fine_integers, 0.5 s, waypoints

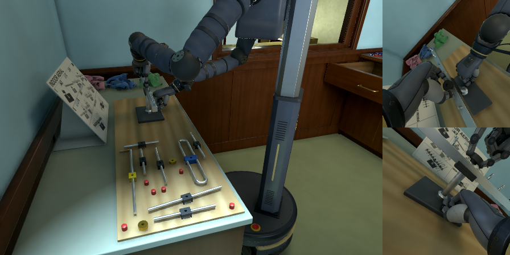R 473 163 791, 26 24 -94, 71 60 35, 0, tips 34 67 99, 20 42 63, 5 40 64, -10 37 58, -22 37 55. L 483 213 946, 0 2 -100, -55 84 2, 12, tips 16 -28 124, 15 -67 125, 7 -43 66, -10 -40 59, -21 -40 53. Base. Camera -166 1140 1298, 37 -80 -46, -91 -42 -1
47274,16349,79088,12424,26902,5020,0,3401,6716,9910,2029,4239,6339,517,4014,6389,-979,3728,5842,-2206,3736,5450,48348,21297,94587,-8990,30080,273,1244,1589,-2764,12381,1472,-6702,12503,683,-4315,6609,-962,-4047,5872,-2123,-3997,5346,0,0,0

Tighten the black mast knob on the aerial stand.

47316,16073,77670,12446,26841,4703,0,3361,6035,10506,2029,4175,6429,520,3991,6417,-983,3733,5835,-2165,3731,5516,48497,21375,94465,2162,31347,4,0,1569,-2795,12388,1474,-6641,12506,686,-4315,6526,-968,-4101,5744,-2116,-4092,5209,0,1,-1
